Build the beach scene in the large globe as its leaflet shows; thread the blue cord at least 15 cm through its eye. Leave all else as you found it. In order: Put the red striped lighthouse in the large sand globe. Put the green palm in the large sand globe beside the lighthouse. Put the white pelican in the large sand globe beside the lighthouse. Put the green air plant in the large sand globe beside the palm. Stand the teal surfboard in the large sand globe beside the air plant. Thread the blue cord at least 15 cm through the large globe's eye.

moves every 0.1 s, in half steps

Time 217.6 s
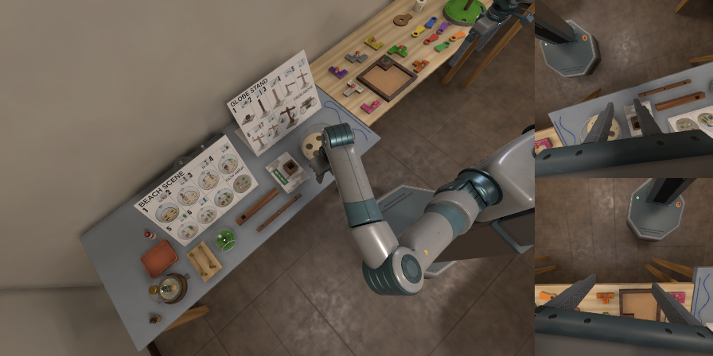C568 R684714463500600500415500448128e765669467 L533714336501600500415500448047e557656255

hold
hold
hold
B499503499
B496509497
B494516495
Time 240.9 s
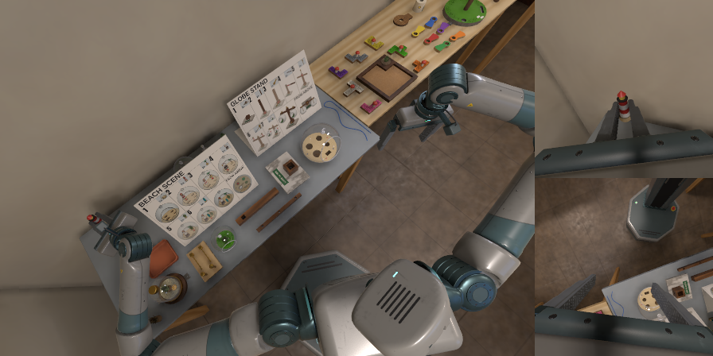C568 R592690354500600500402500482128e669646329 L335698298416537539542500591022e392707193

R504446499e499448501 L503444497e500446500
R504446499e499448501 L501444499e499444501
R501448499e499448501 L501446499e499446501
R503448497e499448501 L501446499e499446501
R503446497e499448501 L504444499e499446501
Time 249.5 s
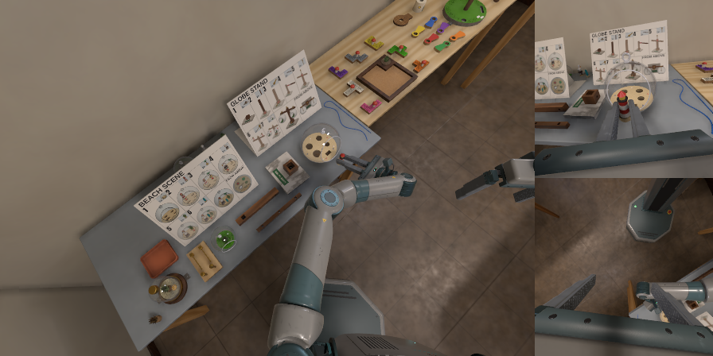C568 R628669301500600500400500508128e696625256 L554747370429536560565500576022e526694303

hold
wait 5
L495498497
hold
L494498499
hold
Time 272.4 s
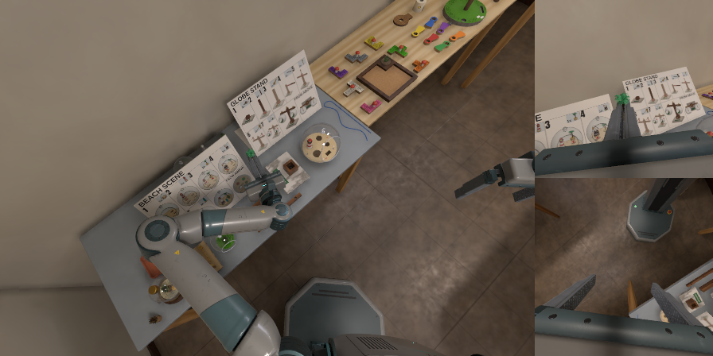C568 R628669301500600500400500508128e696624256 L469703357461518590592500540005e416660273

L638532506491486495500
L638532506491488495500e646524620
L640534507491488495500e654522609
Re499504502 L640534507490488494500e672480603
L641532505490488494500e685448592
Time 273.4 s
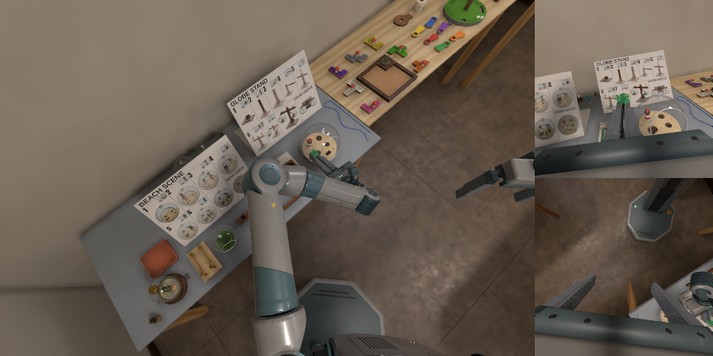C568 R628669301500600500400500508128e696625256 L526717360447532578583500556005e483656310

L633538508490490492500e673474505
L621548513492492493500e658482496
L604564519492496493500e627514493
L581588527492500493500
L563606535492504493500
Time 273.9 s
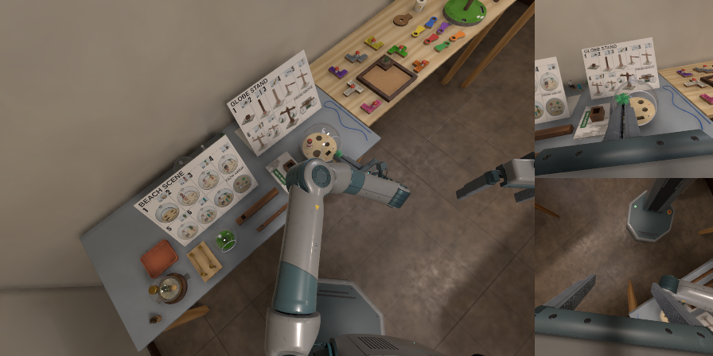C568 R628669301500600500400500508128e696625256 L548730364444539573580501560005e513656310

L549610539494506494500
L540604536496508495500e534592492
L530580528497508496500
L520556518
L509530509499504497500
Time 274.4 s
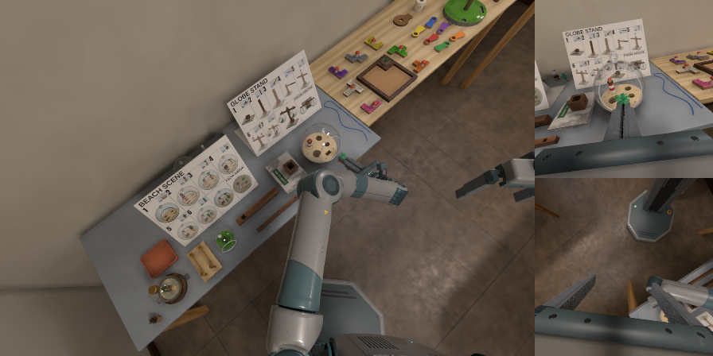C568 R628669301500600500400500508128e696624256 L556748370448542574582500557005e521671308

hold
hold
hold
hold
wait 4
L495498497
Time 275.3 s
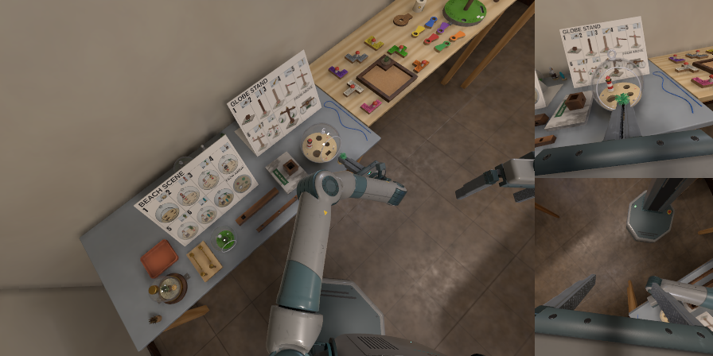C568 R628669301500600500400500508128e696624256 L556749371448543574582500557005e521673308

L493498496
hold
hold
hold
L497498501
L493498505
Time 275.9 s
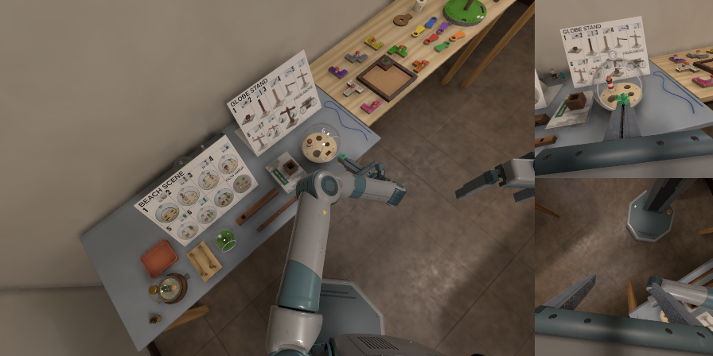C568 R628669301500600500400500508128e696624256 L555749371448543574582500557005e520673308

L486498513
L475498525
L467498539
L461500549
L460502556
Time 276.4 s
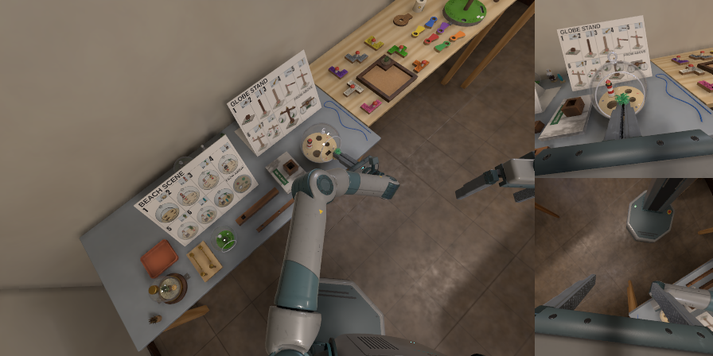C568 R628669301500600500400500508128e696624256 L550749378448543574582500557005e517673309

L462504556
L466506557
L469508556
L470508554
L472508551
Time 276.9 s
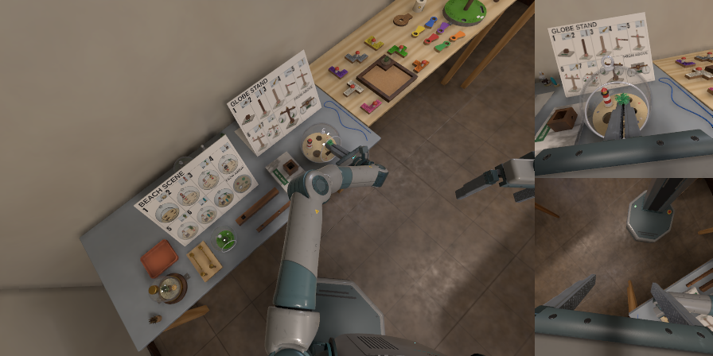C568 R628669301500600500400500508128e696625256 L544751389448543574582500557005e514675309

L474506547e492532498
L475506541e492532498
L476508539
L477508537
L478506536
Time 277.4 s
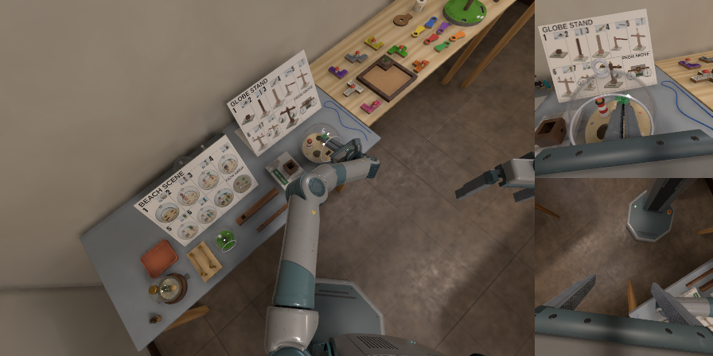C568 R628669301500600500400500508128e696625256 L539753399448543574582500557005e512680309

L479506534
L481506530
L484504525
L488502518
L492500510
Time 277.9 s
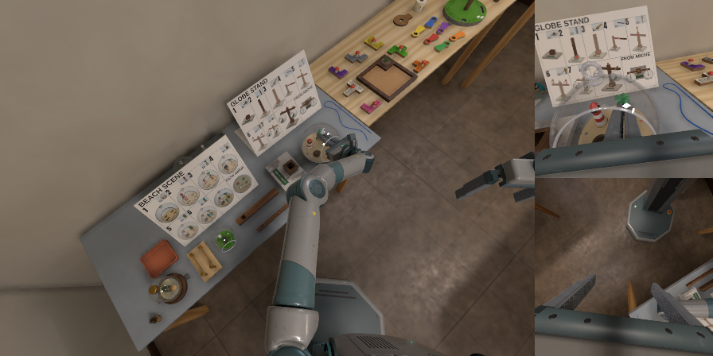C568 R628669301500600500400500508128e696625256 L536755405448543574582500557005e513682308

hold
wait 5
L497500498
L498504499
L498508499
L499510497
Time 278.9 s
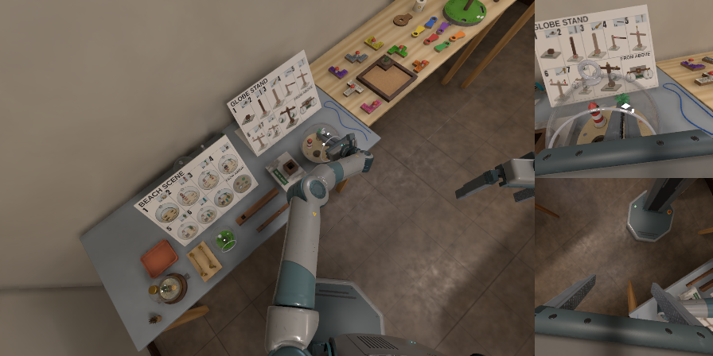C568 R628669301500600500400500508128e696625256 L536756405448543574582500557005e513683308

L497510496
L497510496
L497514496
L497498496
hold
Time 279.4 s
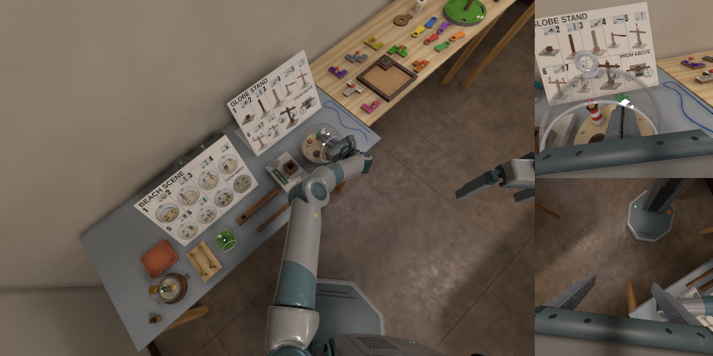C568 R628669301500600500400500508128e696625256 L536758405448542575582500557005e514685307

hold
hold
hold
hold
L497494496
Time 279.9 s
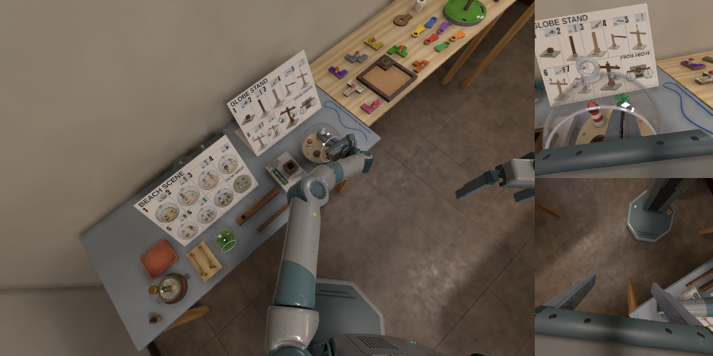C568 R628669301500600500400500508128e696625256 L536756405448543574582500557005e513684308

L497492496
L497490496
L499488497
hold
L499494497
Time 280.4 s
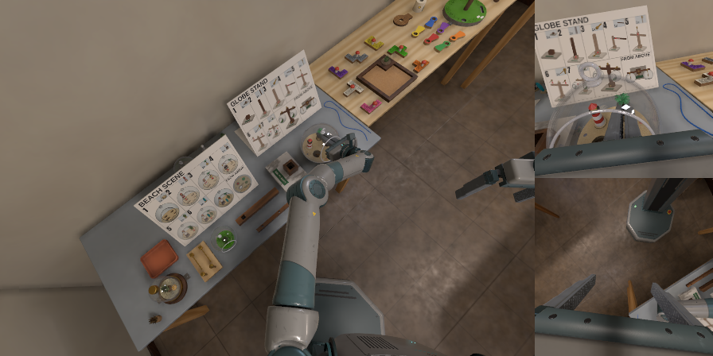C568 R628669301500600500400500508128e696625256 L536755405448543574582500557005e513683308

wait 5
L497500498
L497502498
L496506500
L497510498502502501500
L497512498
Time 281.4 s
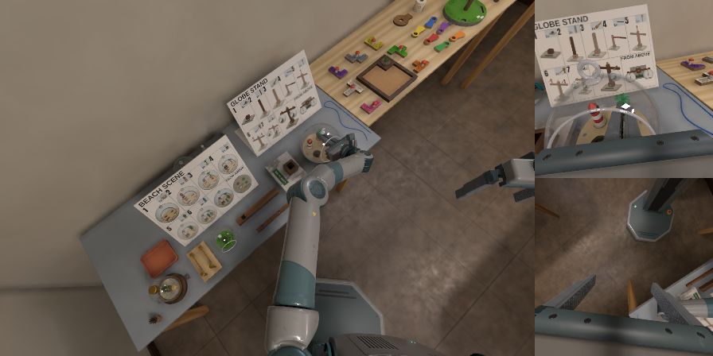C568 R628669301500600500400500508128e696625256 L536756405448543574582500557005e513684308

L497512498
L497512496
L497510498
L497508496
hold
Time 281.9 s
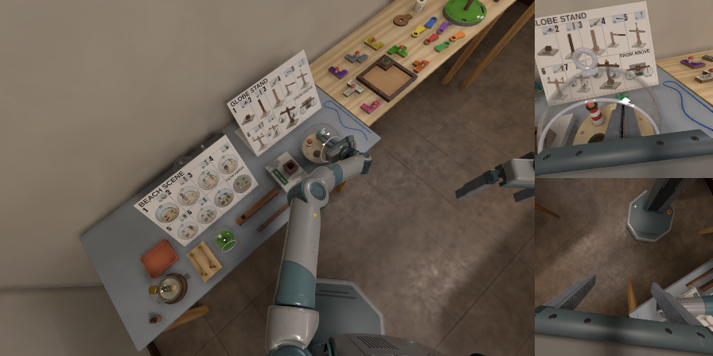C568 R628669301500600500400500508128e696625256 L536758405449542575583500556005e514686307

hold
L497502496498500499513
hold
hold
hold
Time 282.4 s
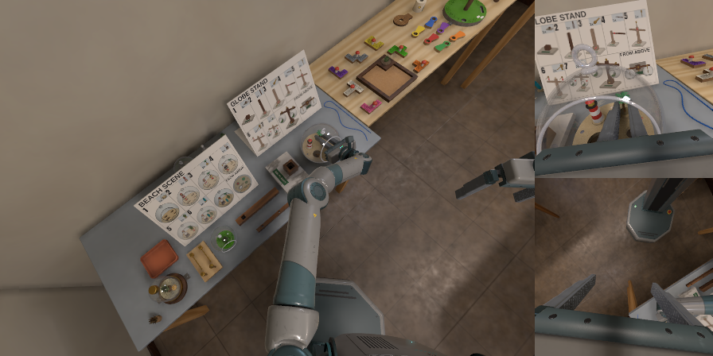C568 R628669301500600500400500508128e696625256 L536759405449542575583500556018e514686307

L499496497
L502494492
L505494487
L512490475
L516488463
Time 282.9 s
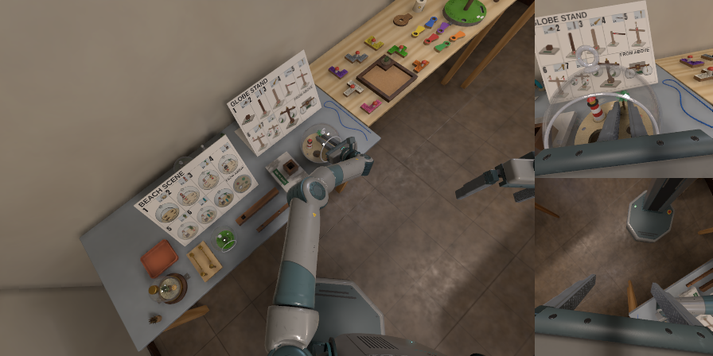C568 R628669301500600500400500508128e696625256 L537758403449542575583500556018e513686308

L525482452
L528480445
L535476437
L539474430e512478502
L546472425e518478501
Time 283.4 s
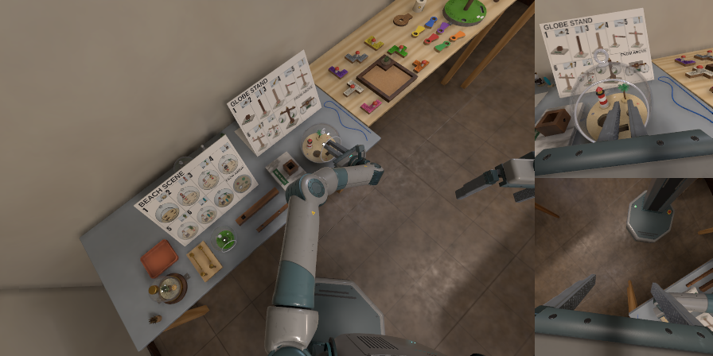C568 R628669301500600500400500508128e696625256 L543755393449542575583500556018e512681309

L552472424e528480499
L554476423
L554478427
L545482440
L534486455
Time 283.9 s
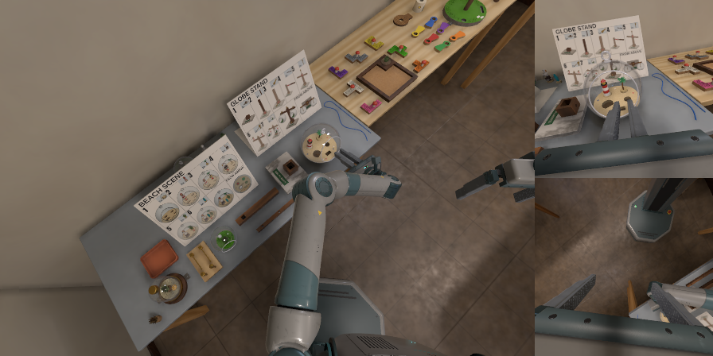C568 R628669301500600500400500508128e696625256 L555750377449542575583500556018e517678308

L517492473
hold
L501498494
hold
hold
hold
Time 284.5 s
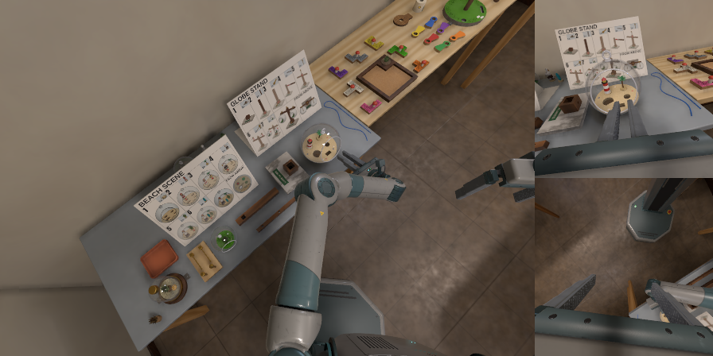C568 R628669301500600500400500508128e696625256 L557750375449542575583500556018e519678308

hold
L489494487498496499539
L475490470497492496500
L455482445492484493500
L433478424490476490500
L413476415486464488500e441468511
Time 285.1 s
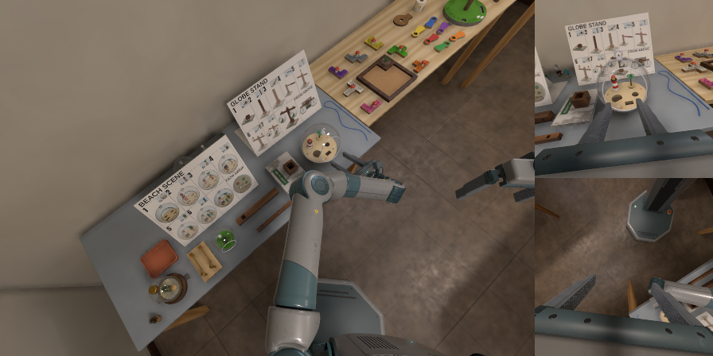C568 R628669301500600500400500508128e696625256 L552748370446545571580500561057e514676309

L396480415485452485500e449452510
L381486427484436484500e461436508
L369494439485422482500e467436507
L363498451487410479500e453450506
Re498502503 L361502457490406476500e439464503
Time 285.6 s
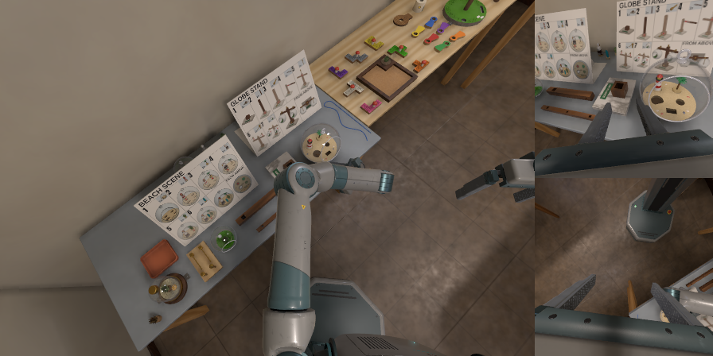C568 R628670301500600500400500508128e696625256 L528746354428559537546500589057e503664311

L362502460493406476500e420474499
L367504460496410475500e402490496
L368506461498418474500e384496490
L368508461502428476500
L370510462504436477500
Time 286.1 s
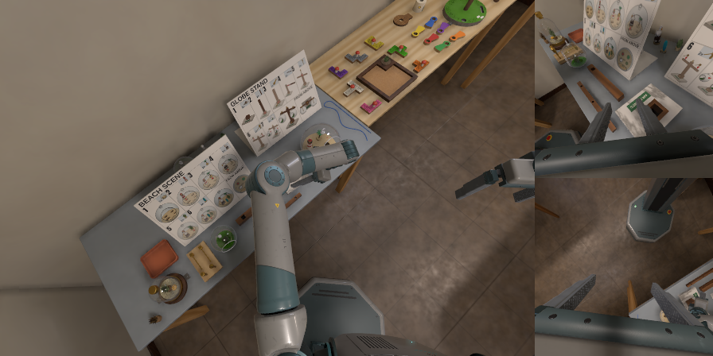C568 R628669301500600500400500508128e696625256 L500747347432573491486500599057e482661310

L370512462505440478500
L375512465508444477500
L382510469509446480500
L404506474509456484500e404502463
L431504480506468490500
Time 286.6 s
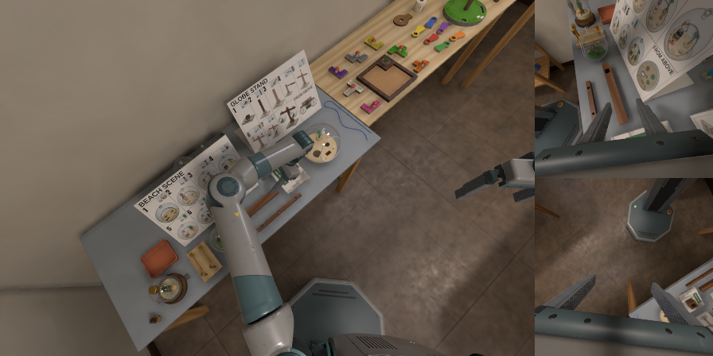C568 R628669301500600500400500508128e696625256 L476750341451583472449500586057e454662302

L461500488504482493500
L482500492
hold
hold
hold
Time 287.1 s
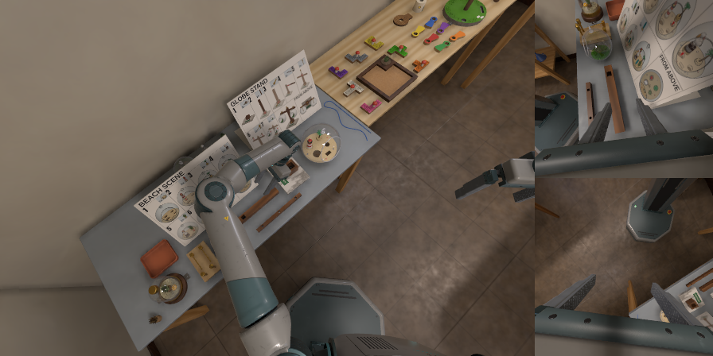C568 R628669301500600500400500508128e696624256 L471750339456585469442500582057e449661299

hold
hold
L501498498
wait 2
L501498498 B502500500
B509499499
B520498499
B530498499
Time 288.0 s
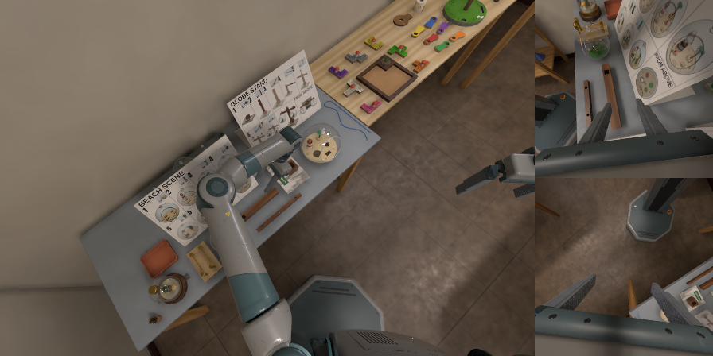C568 R629669305500600500400500508128e697624260 L472749345456585470443500582057e450661304

B537498498
B543497497
B546496497
B547496497
B545497498
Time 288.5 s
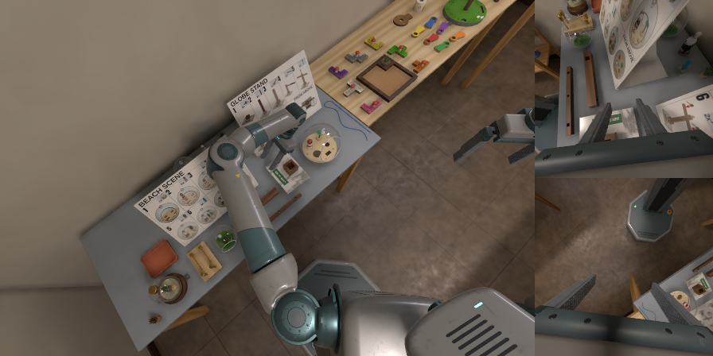C568 R634669330500600500400500509128e701624281 L478750370456585470444500583057e455661328

B542497498
B536497498
B528498498
B518499499
hold
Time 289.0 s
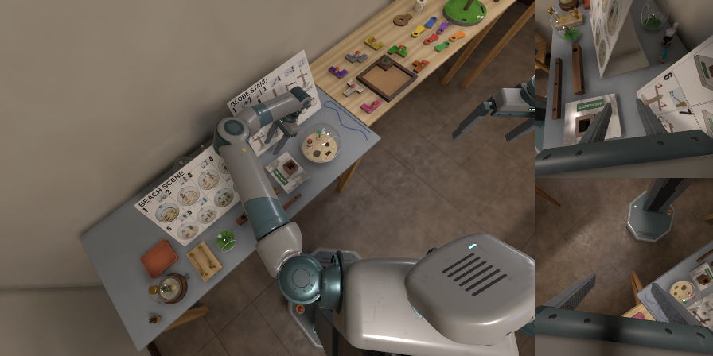C568 R637670345500600499400500510128e705624297 L481750386456584470444500583057e458661346

hold
hold
hold
hold
hold
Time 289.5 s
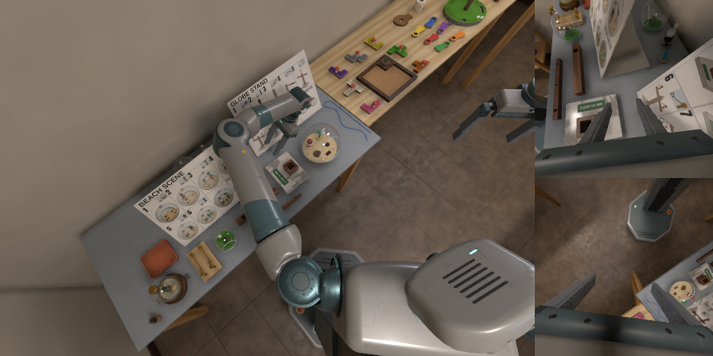C568 R637669344500600500400500510128e705624298 L481750385456585470444500583057e458661346

hold
hold
hold
hold
hold
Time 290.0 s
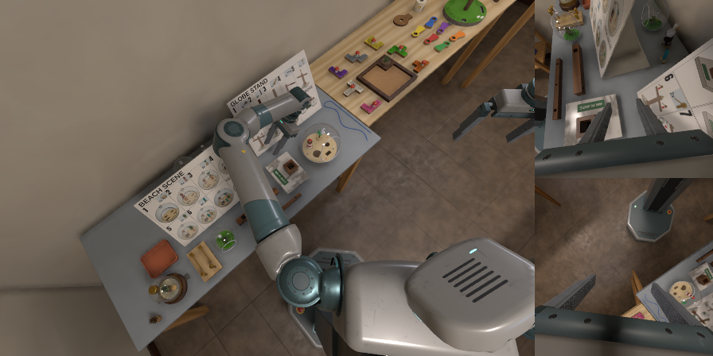C568 R637669344500600500400500510128e705624298 L481750385456585470444500583057e458661346

L488492498502492496500
L475484496506482494500
L448468495511466488500
L428456495516452483500
L410446495521440482500
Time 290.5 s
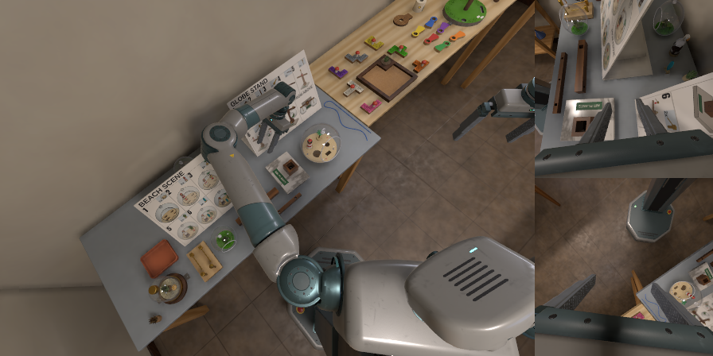C568 R637669344500600500400500510128e705624298 L473745385468589468429500570057e450659341

L400442496524432481500
L394448500526426482500e402478420
L389456504526420485500
L384472508526416489500
L382484514526414494500
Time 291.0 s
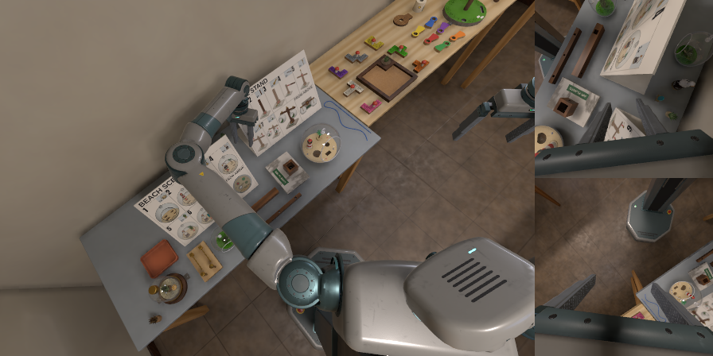C568 R637669344500600500400500510128e705624298 L451736386494597475403500523057e429656325

L378496516526416498500
L375506517524420502500
L376520515521430502500e465512459
L374530514518438505500
L374538514517446507500
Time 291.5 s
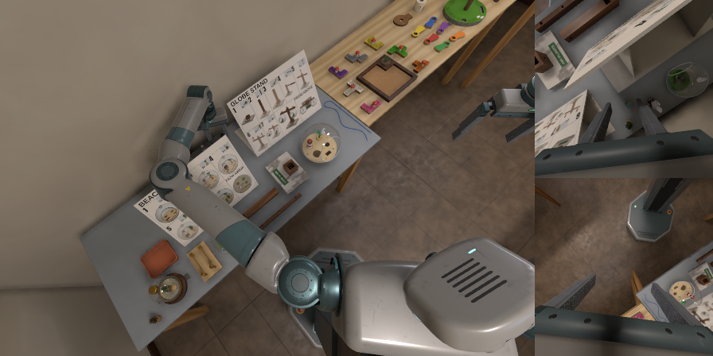C568 R637669344500600500400500510128e705624298 L425740390504599489404500471057e419658314

L376540515517450507500
L384540513514456508500
L397534511514460508500
L422526506510470507500
L448516504508480506500
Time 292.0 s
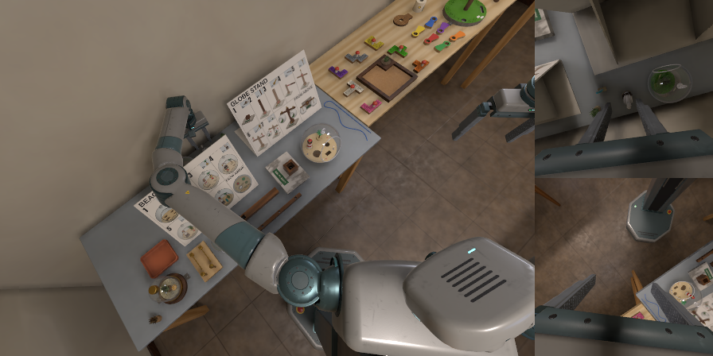C568 R637669344500600500400500510128e705624298 L404748393501600499416500445057e417663311

L474508502
hold
hold
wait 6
L504494497
hold
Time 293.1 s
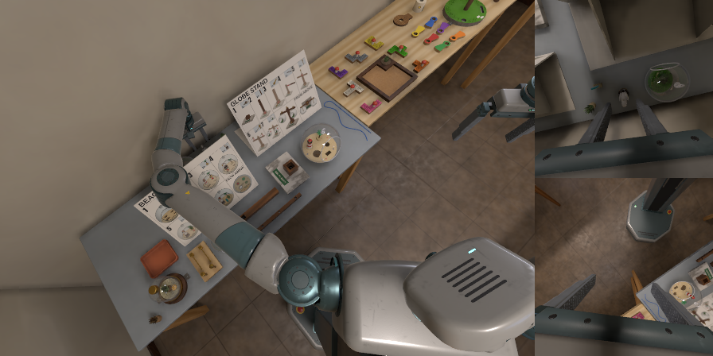C568 R637669344500600500400500510128e705624298 L401748394500600500418500443057e417664311

hold
hold
L504512497
L505532496e508510511
L506558494500502500500e511520517
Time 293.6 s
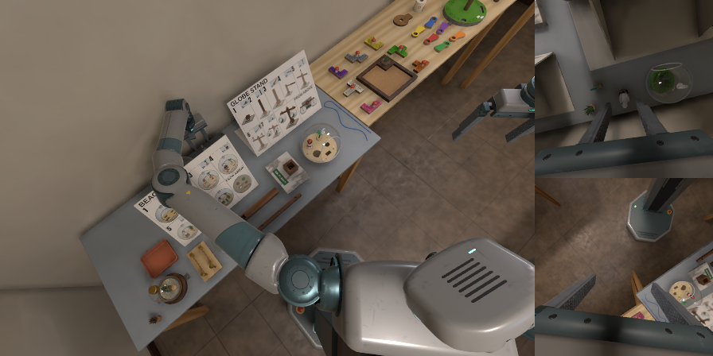C568 R637669344500600500400500510128e705624298 L402751393500600500418500443057e417664311

L504576493
L504578493500502500500
L503570495500502500500
L502550496
L504534497
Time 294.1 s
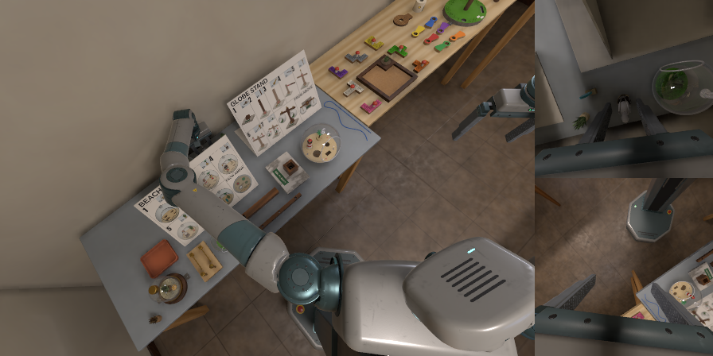C568 R637669344500600500400500510128e705624298 L402766393500600499417500444057e419670314

L502518496
hold
hold
hold
L502498496500500500460
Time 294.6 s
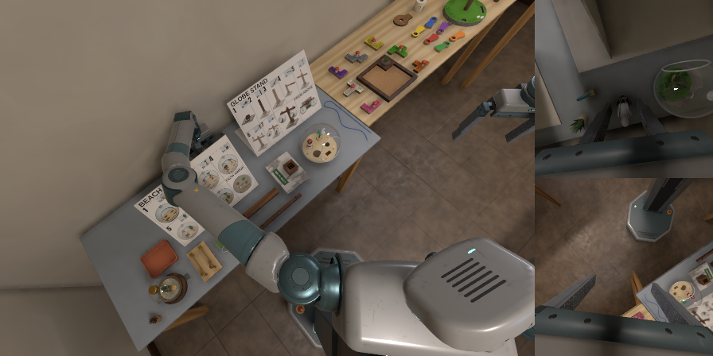C568 R637669344500600500400500510128e705624298 L402768393500600500417500444057e420672314

L502498496500500500460
L502496496500500500460
L503496499500500500490
L503496499500500500490
L503496499500500500490
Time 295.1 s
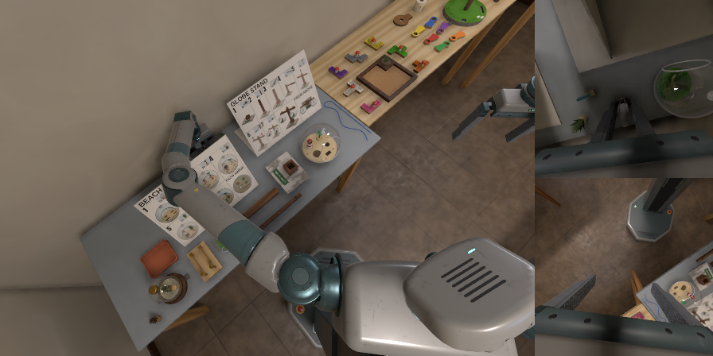C568 R637669344500600500400500510128e705624298 L402768393500600500417500444033e420672314

hold
L502496496
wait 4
L503488499
L504474497502500501500
L505446498502502501500
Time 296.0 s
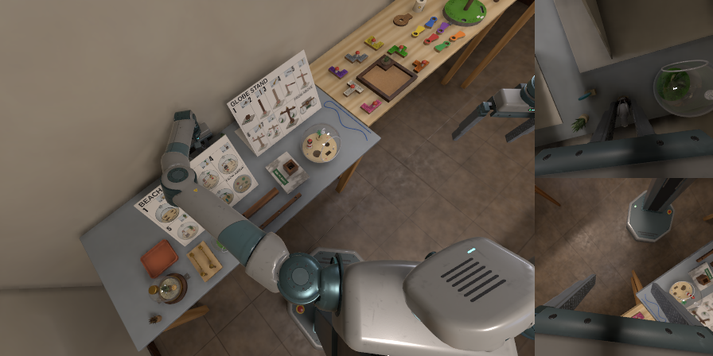C568 R637669344500600500400500510128e705624298 L402766393500600500417500444033e420671314

L507416499504504502500
L511386501504506502500e483450484
L512368502504508502500e487442482
L515358501504508502500
L517356502502508501500
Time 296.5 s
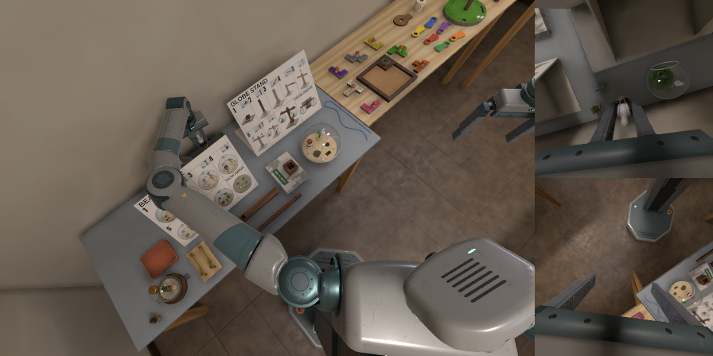C568 R637669344500600500400500510128e705624298 L404742394499600503415500448033e415661308

L515354501504508502500
L517354502504510502500
L519358503503512504500e505450503
L528370503501518503500e511448508
L553398508501534503500
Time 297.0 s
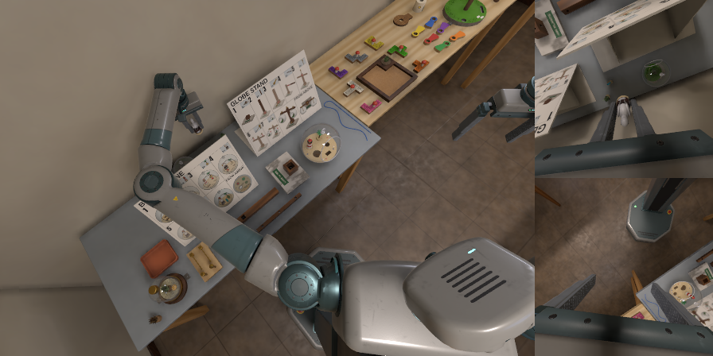C568 R637669344500600500400500510128e705624298 L408715395498600505410500456033e414651306

L579430508500554500500
L609464513498574499500
L627488513496588498500
L637502514496596500500
L643508513496600500500e534496547
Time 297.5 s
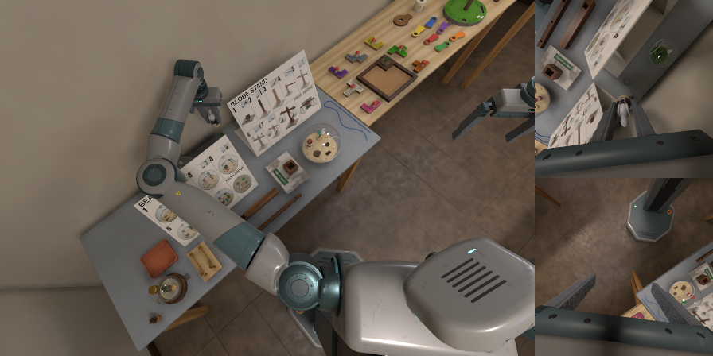C568 R637669344500600500400500510128e705624298 L428709397500600504400500503033e417648310

L645508514496600500500e539494550
R501500498500502500460 L645508514496602500500e544492553
R497510505496508500460 L645508514497600501500e551492561
R490526515490518502460 L645508514497602501500
R478550533479534505465 L642508515496600503500
